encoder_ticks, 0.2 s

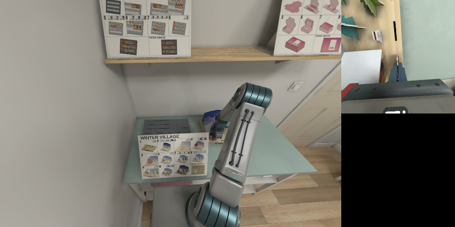R joints 31 48 7 105 -12 27 -101, 511 -217 56, 0 0 -100, -100 8 0, 2. Torso joints 594. Base. Head -3 43. Camera 6 146 810, 73 -4 -68, -5 -100 0
2405,2591,2133,3246,1909,2361,902,2,594,0,0,2048,2016,2538

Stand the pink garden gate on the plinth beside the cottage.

2404,2594,2132,3246,1909,2358,902,18,593,0,0,2048,2017,2538
